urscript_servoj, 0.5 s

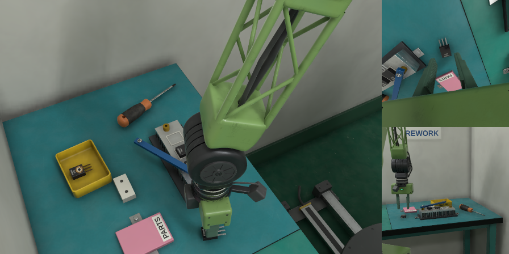R joints -16 35 127 0 17 -4, 658 170 49, 0 0 -100, -33 94 0, 40. Torso joints 599. Base. Camera 625 533 769, 12 -64 -76, -99 -17 -1
servoj([-0.2763, 0.6156, 2.2176, 0.0007, 0.3028, -0.0641])
rq_move(158)
set_torso([0.599])
set_base([0.000, 0.000, 0.0000])

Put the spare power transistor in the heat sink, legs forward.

servoj([-0.2766, 0.6319, 2.2220, 0.0034, 0.2836, -0.0637])
set_base([0.000, 0.000, 0.0001])
